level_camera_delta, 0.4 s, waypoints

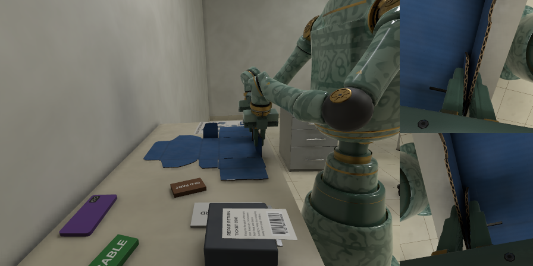R 201 299 944, -2 98 -21, -100 0 7, 10. L 189 304 797, 0 98 21, 100 1 -6, 9. Base. Camera 349, -2 30 95, 100 7 0

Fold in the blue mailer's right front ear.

R500500500500500500490 L499498495500501500495 B500500500
